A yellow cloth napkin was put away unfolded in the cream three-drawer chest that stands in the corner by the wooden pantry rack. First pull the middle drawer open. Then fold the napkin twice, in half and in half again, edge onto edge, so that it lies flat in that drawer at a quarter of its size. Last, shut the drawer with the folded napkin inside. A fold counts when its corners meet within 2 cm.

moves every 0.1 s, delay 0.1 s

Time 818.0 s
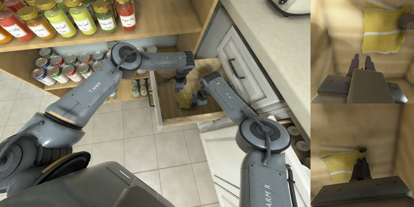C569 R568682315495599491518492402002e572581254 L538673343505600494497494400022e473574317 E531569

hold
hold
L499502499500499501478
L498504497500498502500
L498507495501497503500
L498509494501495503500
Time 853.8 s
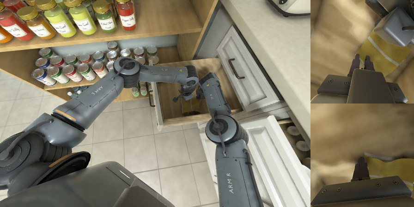C569 R581685333504600505500505400000e556590258 L551678329518598508543500410018e469586317 E531569

R501487500e507488501 L487492506498504503500
R500487499500501500500e508488499 L487494506498505504500
R499490497500502500540e510488501 L487495506498504504500
R499494494499503500540e511489498 L488495506498503503500
R499497491499504500540e513494497 L489496505498504503500
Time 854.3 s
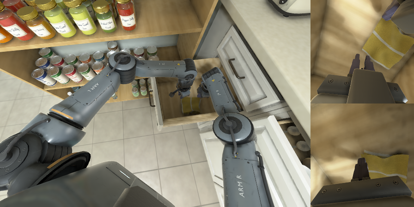C569 R581678332504600505497505400000e561583258 L544673332512599503535499406018e467583319 E531569

R499498490498504501540e512493496 L491497505498504503500
R500498490498504501540e512493497 L492497504498503503500
R500498490498505500540 L491497504498503503500
R499499489498505500540 L491497505498503503500
R499499490498505501540 L490497505498503503500e502493501
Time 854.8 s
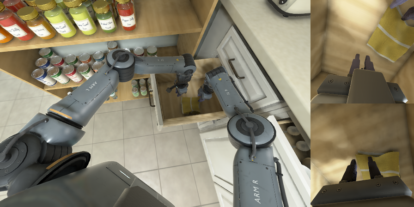C569 R580677326504600502488502401056e568580256 L539672335506600499529497404018e467581319 E531569

R500499490499505501532 L491497505498504503500e502491500
R499499492499504500500 L493497504498503502500e501492500
R500499495499502500500 L496498502499502501500e503493501
R499500498 L497500501
hold
